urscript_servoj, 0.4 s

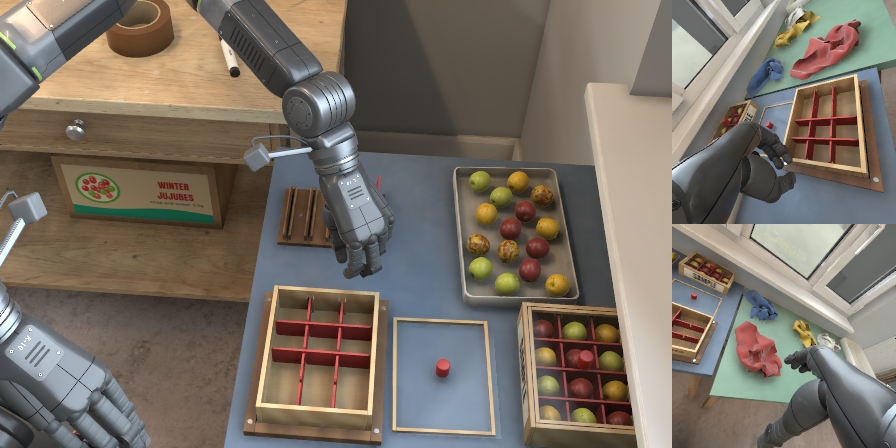R joints 126 32 -82 123 -97 100 -87, 429 -75 267, 0 0 -100, 100 -9 0, 96, tips 15 -12 123, 21 106 124, 4 106 125, -13 107 122, -28 104 102. L joints -41 119 37 98 119 -35 -19, 544 326 88, -3 -1 -100, -81 59 1, 11, tips 14 -33 124, 21 -59 124, 4 -59 122, -10 -40 66, -21 -39 60. Torso joints 166. Camera 801 -382 1034, -24 61 -76, 93 36 0
servoj([2.2037, 0.5653, -1.4235, 2.1384, -1.6954, 1.7477, -1.5168]) # right
rq_move(0) # right
set_thumb([0.015, -0.012, 0.123]) # right
set_index([0.021, 0.106, 0.124]) # right
set_middle([0.004, 0.106, 0.125]) # right
set_ring([-0.013, 0.107, 0.122]) # right
set_little([-0.028, 0.104, 0.102]) # right
servoj([-0.7170, 2.0684, 0.6407, 1.7050, 2.0711, -0.6101, -0.3296]) # left
rq_move(227) # left
set_thumb([0.014, -0.033, 0.124]) # left
set_index([0.021, -0.059, 0.124]) # left
set_middle([0.004, -0.059, 0.122]) # left
set_ring([-0.010, -0.040, 0.066]) # left
set_little([-0.021, -0.039, 0.060]) # left
set_torso([0.166])

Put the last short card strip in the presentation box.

servoj([2.2033, 0.5661, -1.4239, 2.1387, -1.6960, 1.7474, -1.5173]) # right
servoj([-0.5265, 2.0459, 0.3999, 1.7462, 1.8535, -0.5285, 0.0658]) # left
set_thumb([0.015, -0.033, 0.124]) # left
set_ring([-0.010, -0.041, 0.066]) # left
set_little([-0.021, -0.040, 0.060]) # left
